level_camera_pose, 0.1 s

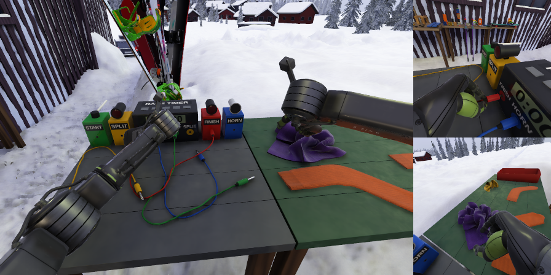R 241 278 510, -20 76 62, 96 2 28, 19, tips 15 23 124, 15 71 125, 7 43 74, -10 40 66, -21 39 59. L -233 394 588, -8 77 63, 99 0 12, 0, tips 13 -40 123, 17 -53 125, 7 -44 64, -10 -41 57, -21 -40 52. Base. Camera 1218, 0 54 84, 100 0 0
R560570377480576562596502528019t500500500i500500500m500500500r500500500l500500500 L442598397492577563599500512000t500500500i500500500m500500500r500500500l500500500 B500500500

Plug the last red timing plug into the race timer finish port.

R560570378480576562596502528019i499500500r500500499l501500500 L442598400493576564599500511000t504482493i504519491m500499499r499499499
